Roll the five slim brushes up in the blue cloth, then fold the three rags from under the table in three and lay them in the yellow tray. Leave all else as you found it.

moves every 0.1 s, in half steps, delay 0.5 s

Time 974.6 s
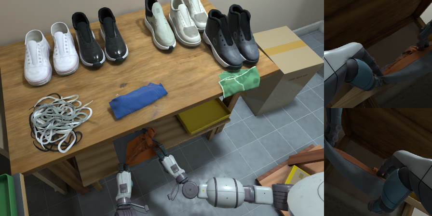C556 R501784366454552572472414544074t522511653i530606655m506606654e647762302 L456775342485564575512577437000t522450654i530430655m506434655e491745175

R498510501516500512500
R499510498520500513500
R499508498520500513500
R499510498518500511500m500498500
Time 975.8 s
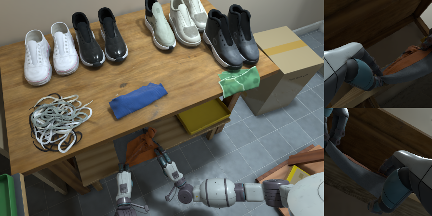C556 R500787366446514583493401512074t522511653i530605655m506605655e635760307 L456775342485564575512577437000t522450654i530430655m506434655e491745175

hold
R497500503506500505500t500502500i500499500
R495498506513500509500t500505500i500495500m500495500
R496496507513500509500t500509500i500492500m500492500
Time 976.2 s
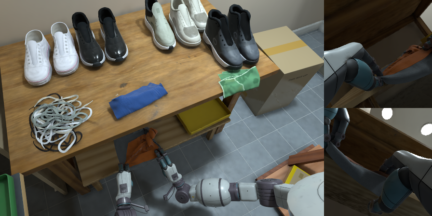C556 R500787366446503584499400503074t522511653i530605655m506605654e630760307 L456775342485564575512577437000t522450654i530430655m506434655e491745175

R495496506511500507500t500511500i500490500m500489501
R499496502507500504500t500511500i500489500m500488500
R500496500t500510500i500488500m500492500
R500496500t500499500i500497500m500498499
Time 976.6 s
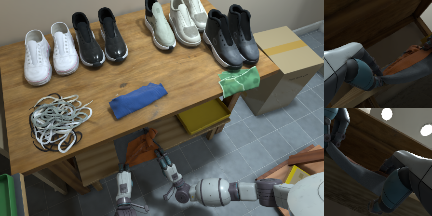C556 R500787366446499584501400500073t522512653i530605655m506604654e626759307 L456775342485564575512577437000t522450654i530430655m506434655e491745175

R500498500t500504499i500494499m500495499
R500498500t500510498i500490498m500493499
R500494500t501516497i500487497m500491498
R500496500t501513498i500488498
